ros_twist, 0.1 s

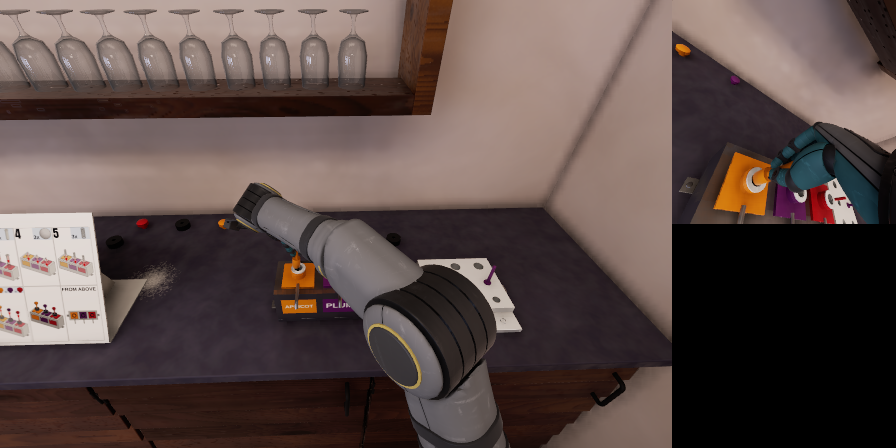R 521 227 192, 0 0 -100, 91 -42 0, 0, tips 13 32 104, 17 44 105, 3 45 106. Base. Camera 25 156 662, 78 -3 -63, -4 -100 0

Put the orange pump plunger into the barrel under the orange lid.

twist: {linear: {x: 0.001, y: -0.003, z: -0.002}, angular: {x: -0.20, y: -0.01, z: 0.00}}
gripper: {position: 0.000}
thumb: {thumb_x: 0.000, thumb_y: 0.000, thumb_z: 0.000}
index: {index_x: 0.000, index_y: 0.000, index_z: 0.000}
middle: {middle_x: 0.000, middle_y: 0.000, middle_z: 0.000}
cmd_vel: {linear: {x: 0.000, y: 0.000}, angular: {z: 0.00}}
